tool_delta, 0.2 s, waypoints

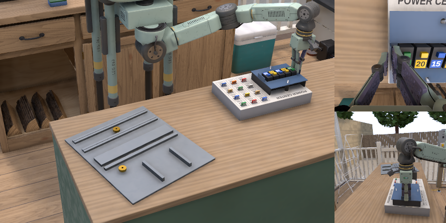R 560 1032 1854, -2 100 -1, -91 -2 -41, 7. Base. Camera 2005, 1 56 83, 100 -2 0

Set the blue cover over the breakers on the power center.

R500500499499500500511 B500500500
